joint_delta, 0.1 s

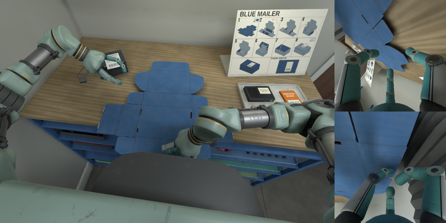R joints 67 27 -95 131 -142 85 96, 299 1 866, -7 34 -94, -95 26 16, 10, tips 0 0 146, 17 9 108, -17 10 108. L joints 62 49 -55 68 -101 97 68, 578 288 960, 9 -67 -74, 10 74 -67, 64, tips 0 47 147, 32 -18 147, -31 -18 147. Torso joints 406. Base. Head 7 55. Camera 98 11 1430, 57 7 -82, 13 -99 0

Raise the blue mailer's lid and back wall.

R491501494494491493497501t500500500i500500500m500500500 L466488540464559491495488t500488500i497502500m503502500 B500500500 E501499
